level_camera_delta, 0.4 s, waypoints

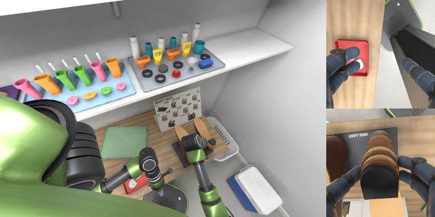R 195 779 236, 0 100 0, -90 0 -43, 46, tips 0 -32 145, 12 31 146, -12 31 146. L -30 757 62, 0 100 0, 43 0 -90, 58, tips 0 38 145, 12 -37 147, -12 -37 147. Base. Head 22 54. Camera 1828, 0 81 58, 100 0 0

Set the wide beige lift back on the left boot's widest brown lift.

R500512499500500500485t500516497i500486496m500487497 Lt500500500i500500500m500500500 B500500500 E499500
